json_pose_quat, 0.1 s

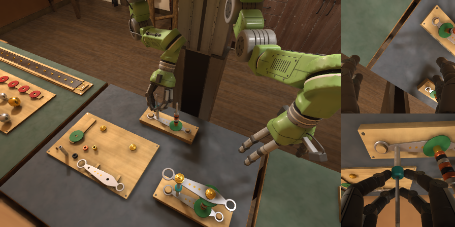R 346 -14 974, 58 0 -82, 1 100 0, 18, tips 18 -18 147, 18 17 147, -18 8 146, -18 -6 146. L 422 394 1081, 0 0 -100, 59 -81 0, 126, tips 18 74 147, 18 -74 147, -18 -74 147, -18 74 147. Base. Camera 768 258 1540, -57 -28 -77, -45 89 1
{"right": {"position": [0.346, -0.014, 0.974], "rotation": [0.303, 0.003, 0.953, -0.001], "gripper": 0.018, "thumb": [0.018, -0.018, 0.147], "index": [0.018, 0.017, 0.147], "middle": [-0.018, 0.008, 0.146], "ring": [-0.018, -0.006, 0.146]}, "left": {"position": [0.422, 0.394, 1.081], "rotation": [0.000, 0.951, 0.310, -0.001], "gripper": 0.126, "thumb": [0.018, 0.074, 0.147], "index": [0.018, -0.074, 0.147], "middle": [-0.018, -0.074, 0.147], "ring": [-0.018, 0.074, 0.147]}, "base": [0.000, 0.000, 0.000]}

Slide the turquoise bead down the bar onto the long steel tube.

{"right": {"rotation": [0.302, 0.003, 0.953, 0.000], "gripper": 0.023, "thumb": [0.018, -0.020, 0.147], "index": [0.018, 0.019, 0.147], "middle": [-0.018, 0.010, 0.146], "ring": [-0.018, -0.008, 0.146]}, "left": {"position": [0.422, 0.395, 1.081]}}
